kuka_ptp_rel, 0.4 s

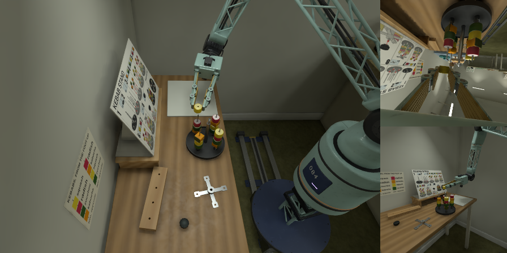R joints 59 53 107 57 87 17, 574 -352 213, 46 86 -24, -88 47 0, 32. Torso joints 158. Base. Camera 821 286 874, -20 -61 -77, -96 26 5

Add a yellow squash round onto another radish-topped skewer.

PTP_REL {A1 -0.35, A2 1.03, A3 -1.21, A4 -1.45, A5 0.39, A6 -0.26}
GRIP(0.1)
